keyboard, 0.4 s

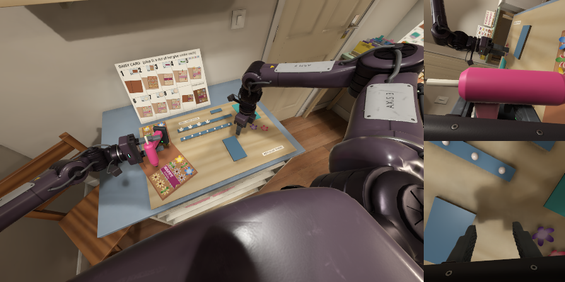R 148 546 454, -1 100 0, 60 1 80, 52. L -205 456 306, 91 11 39, -3 98 -20, 48. Base. Head -23 55. Camera 600, 0 82 57, 100 0 0

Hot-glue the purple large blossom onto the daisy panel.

R> d66 f8 w39 q3 L> x1
